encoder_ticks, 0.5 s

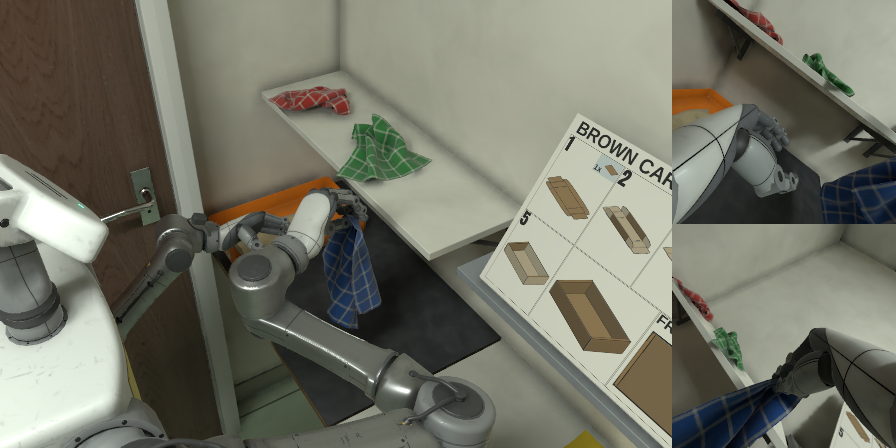R joints 74 24 -79 128 -21 -95 70, 554 111 410, 85 13 -50, 41 42 81, 0, tips 17 43 136, 26 56 136, 6 54 135, -11 52 132. L joints -10 14 11 139 38 -55 64, 524 304 209, 56 -77 -31, -82 -58 -4, 43, tips 14 -21 134, 25 -81 135, 6 -81 135, -11 -81 131. Torso joints 736. Base. Camera 96 -624 1108, 39 67 -64, 86 -51 -1
2887,2326,1151,3501,1813,964,2844,0,17,43,136,26,56,136,6,54,135,-11,52,132,1936,2209,2175,3633,2477,1424,2777,43,14,-21,134,25,-81,135,6,-81,135,-11,-81,131,736,0,0,2048

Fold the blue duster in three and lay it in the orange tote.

2887,2326,1151,3501,1813,964,2844,0,20,63,129,22,43,132,7,50,133,-11,52,132,1936,2209,2175,3633,2477,1424,2777,43,14,-21,134,25,-81,135,6,-81,135,-11,-80,131,736,0,0,2048
